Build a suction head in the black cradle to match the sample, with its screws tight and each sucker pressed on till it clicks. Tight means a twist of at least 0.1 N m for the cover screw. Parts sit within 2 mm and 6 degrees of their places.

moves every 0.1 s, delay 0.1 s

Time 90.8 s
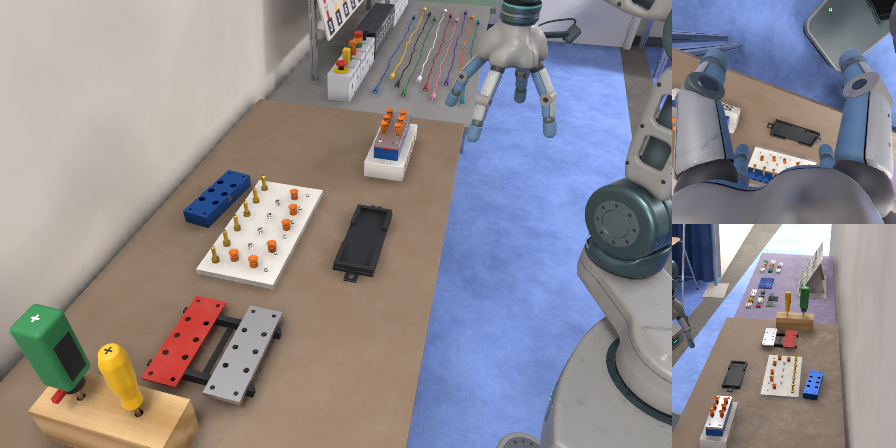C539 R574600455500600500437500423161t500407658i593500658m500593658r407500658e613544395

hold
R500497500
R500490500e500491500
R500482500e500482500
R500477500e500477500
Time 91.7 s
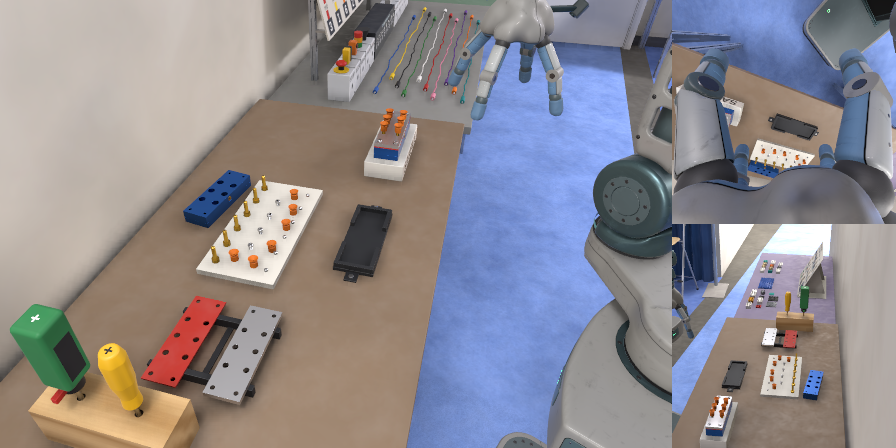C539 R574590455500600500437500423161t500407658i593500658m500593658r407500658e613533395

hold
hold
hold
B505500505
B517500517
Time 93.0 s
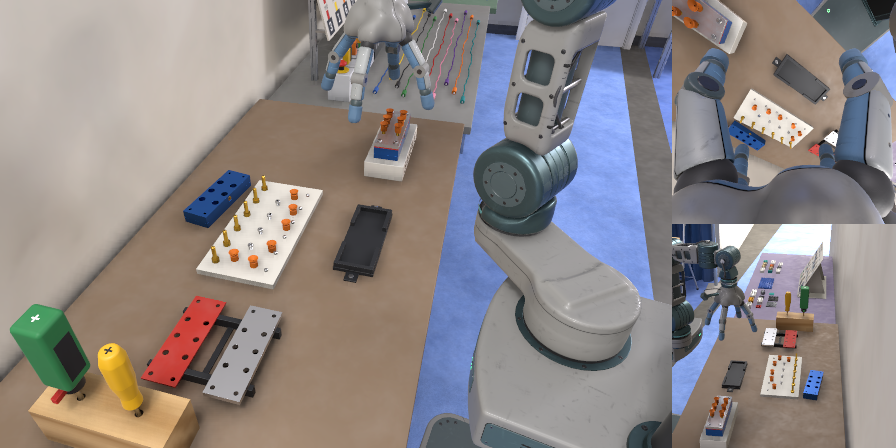C539 R510590454500600500462500408161t500407658i593500658m500593658r407500658e562534409

B524501523
hold
R503500500
hold
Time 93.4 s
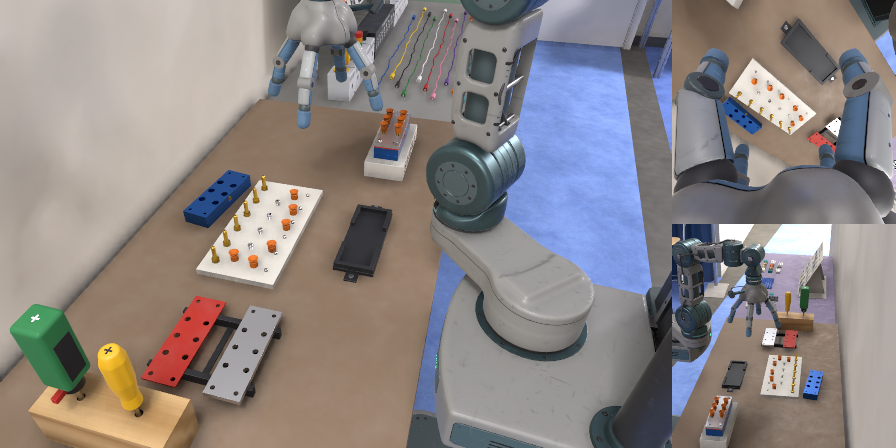C539 R497590452500600500467500405161t500407658i593500658m500593658r407500658e554534410

hold
hold
hold
hold
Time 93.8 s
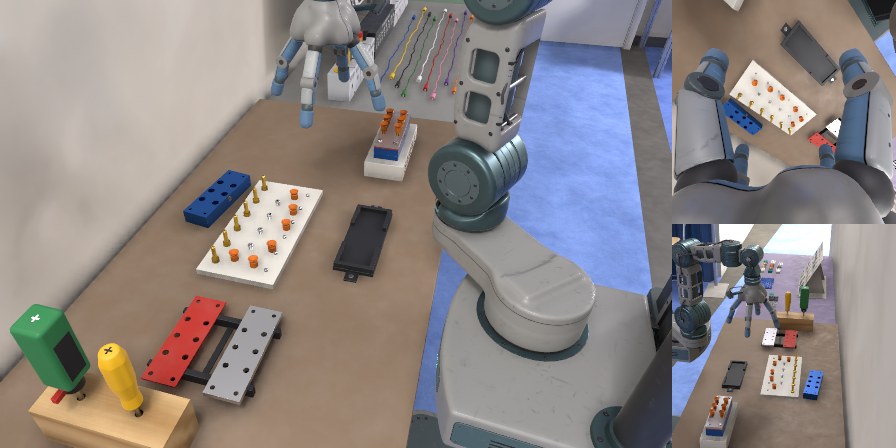C539 R498590453500600500467500406161t500407658i593500658m500593658r407500658e555534410

hold
hold
Ri506500497r494500497
Ri517500491r483500491
Ri519500490r481500490
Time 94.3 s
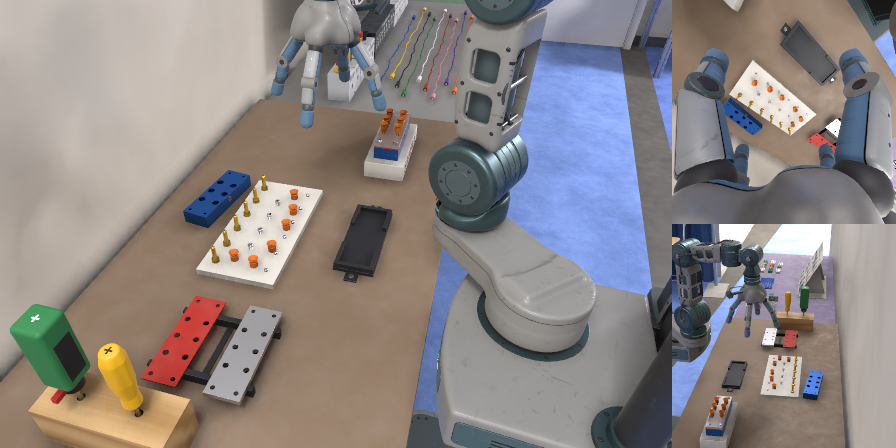C539 R498590453499600500467500406161t500407658i594500657m500593658r406500657e555534410

Ri521500487r479500487
Ri517500488r483500488
Ri513500490r487500490
hold
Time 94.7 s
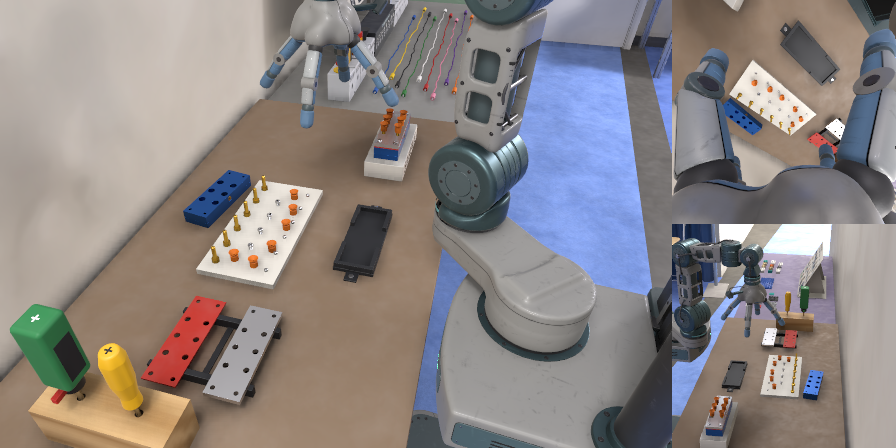C539 R498590453499600500467500406161t500407658i616500645m500593658r384500645e555534410

hold
R492506502500506500500t500507500m500493500e494500499
R485512504500511500500t500512500m500488500e487500500
R480516505500514500500t500512500
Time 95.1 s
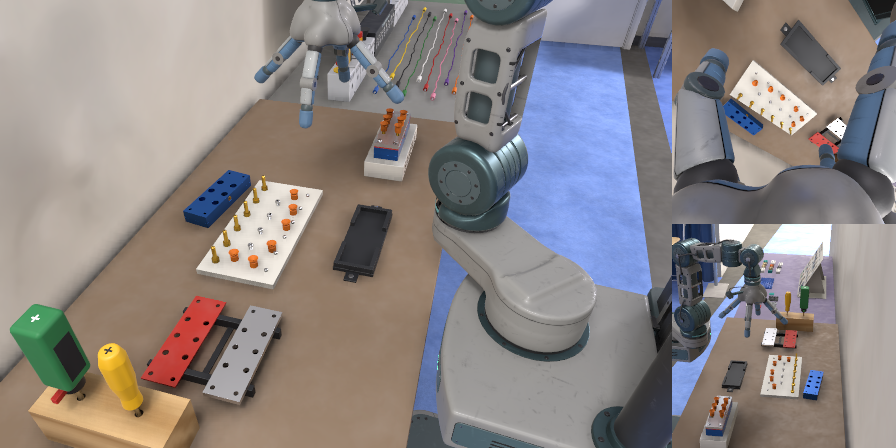C539 R497591453499600500464500407161t500408658i624500639m500592658r376500639e554534410

R477518507500517500500t500511499m500489499
R476521508500519500500t500511500m500489500
R474522508501520500500t500511500m500489500
R473522507501519500500t500512500m500488500
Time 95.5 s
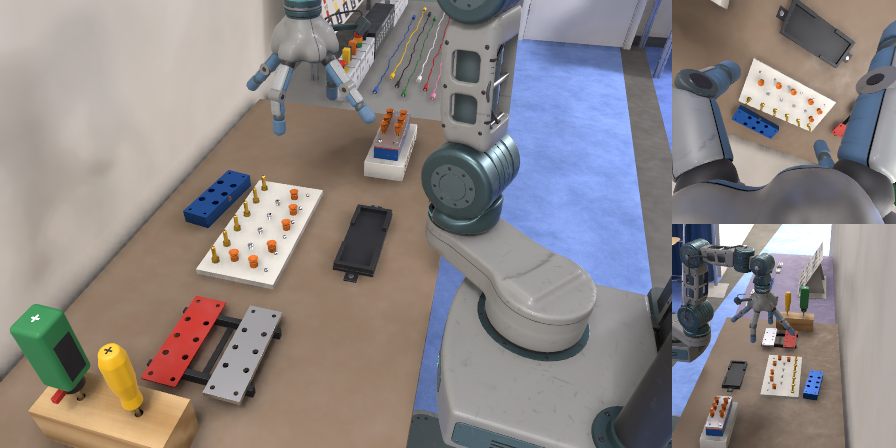C539 R488599456500600499443499418135t500424657i624500638m500578658r376500638e545534412

R474521507501519500500t500512500m500489500
R474522508500519500500t500511500m500489500
R474522508500519501500t500512500m500489500
R474522508501519501500t500512500m500489500
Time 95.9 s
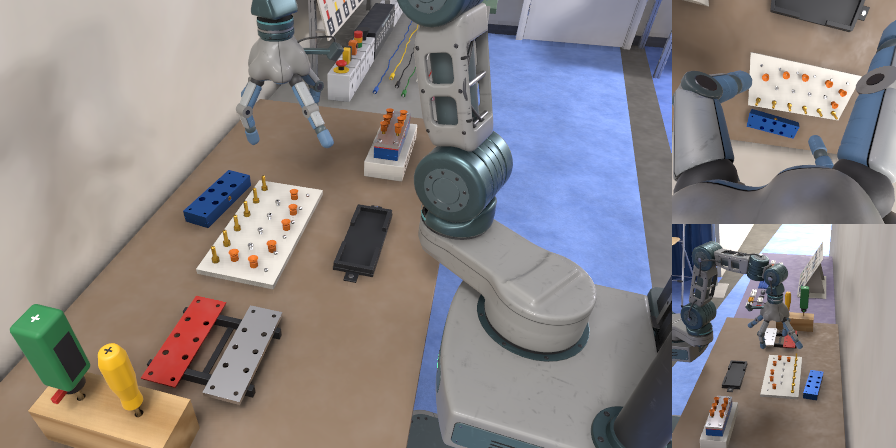C539 R477608459501600500422500438108t500438658i624500638m500565658r376500638e534536416

R474521507501520500500t500512500m500488500
R474521507500520500500t500505500m500488500
R474522508500519501500t500504500m500495500
R474522508501519501500t500502500m500495500
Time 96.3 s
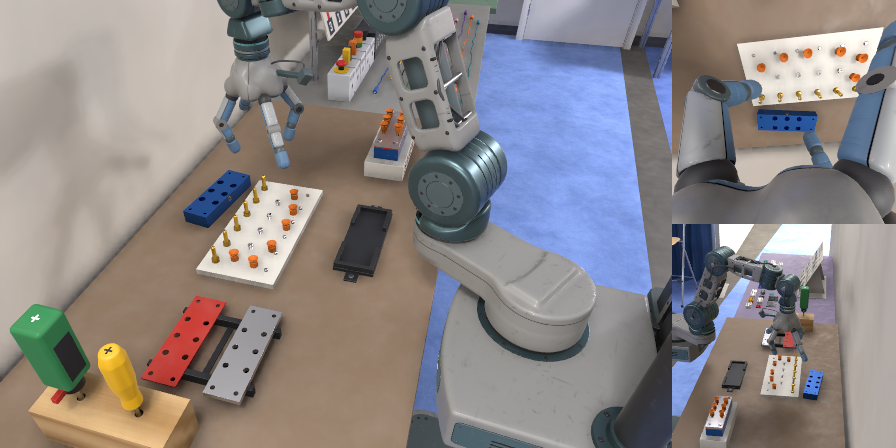C539 R464618462501600499406500466080t500451658i624500638m500550658r376500638e520542422

R474521508501519500500t500507499m500493499
R474521507501519500500t500501500m500497500
R475522508500519501500
R475522508500519501500
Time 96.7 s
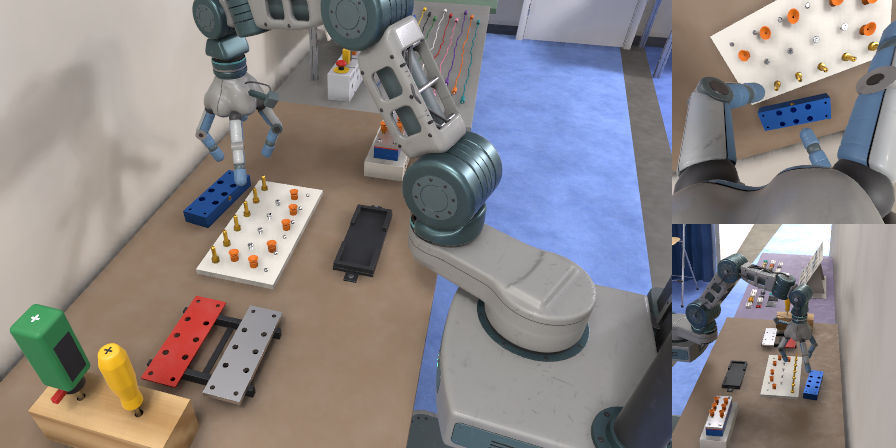C539 R453628466501600500400501494071t500455657i624500638m500545657r376500638e509549425

R475523507501519500500m500501500
R476524507501519500500
R477526506501519501500
R482526506500518501500
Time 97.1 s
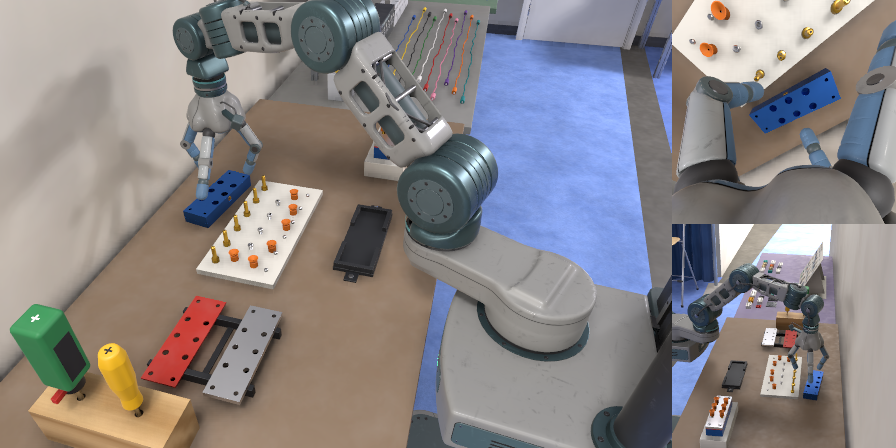C539 R444636468501600500402501519074t500454658i624500638m500546658r376500638e501556428

R488524504500514501500
R494518502501510501500
R498509501
hold
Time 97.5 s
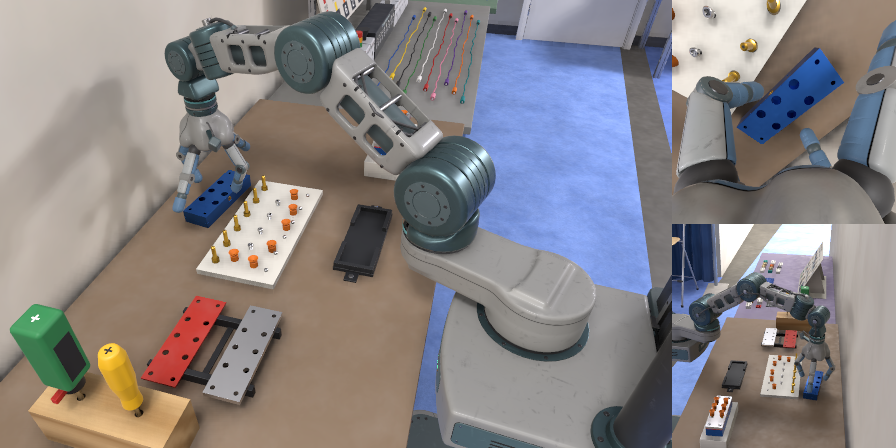C539 R439646470500600500408500540074t500453658i624500638m500546658r376500638e496564430

hold
hold
hold
R500508500
R500516500
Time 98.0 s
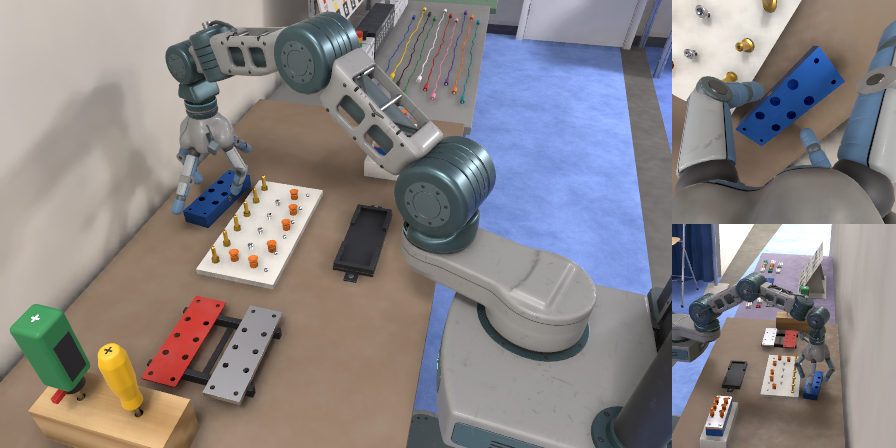C539 R438647470500600500409500541074t500453658i624500638m500546658r376500638e495564430

R500518500
R500512500
R500506500
R500502500
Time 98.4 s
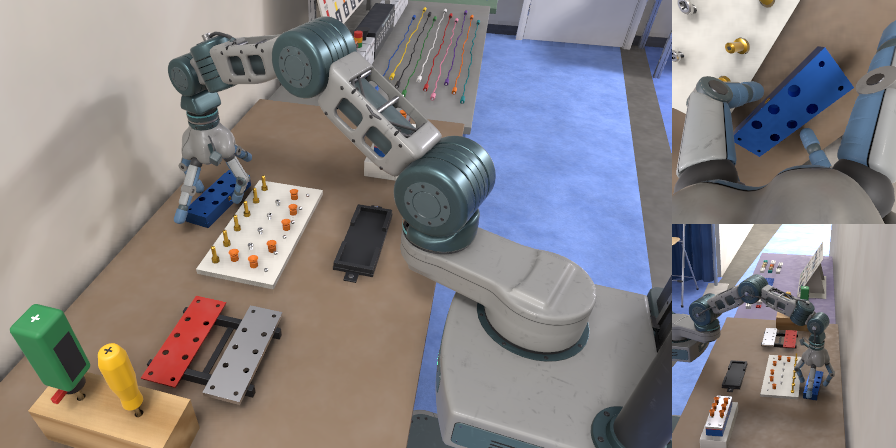C539 R438653470500600500409500540074t500453658i624500638m500546658r376500638e495566431

hold
hold
Rt500505500m500495500
hold
Rt500505500m500495500
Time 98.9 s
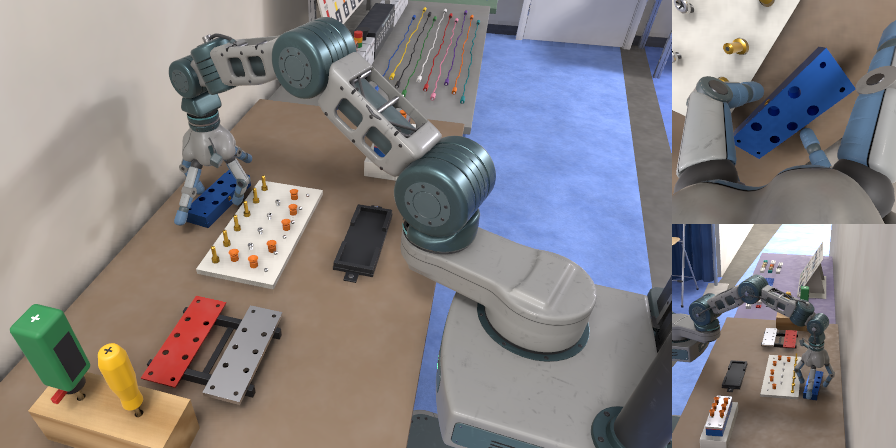C539 R438653470500600500409500540070t500456658i624500638m500545658r376500638e494566431

Rt500505500m500495500
Rt500505500m500495500
Rt500505500m500495500
Rt500505500m500495500
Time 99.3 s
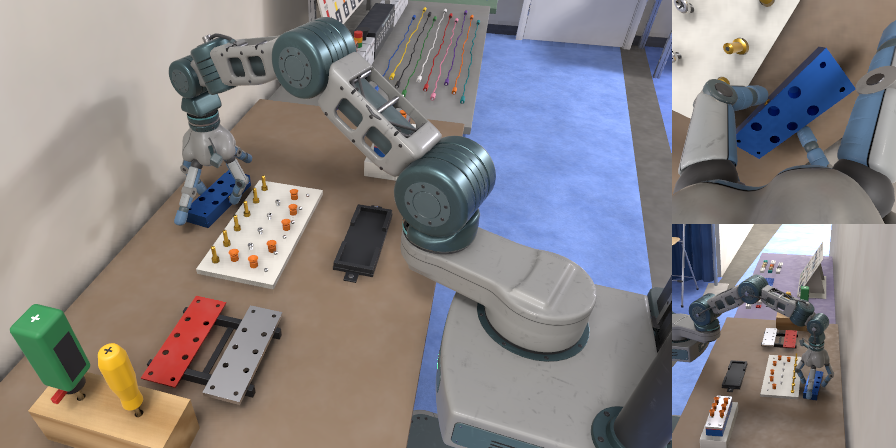C539 R438653470500600500409500540060t500461658i624500638m500540658r376500638e494566431

Rt500505500m500495500
Rt500501500m500499500
Rt500512495i499500501m500482493r501500501
Rt500523489i496500504m500466483r504500504
Rt500531484i493500506m500455473r507500506
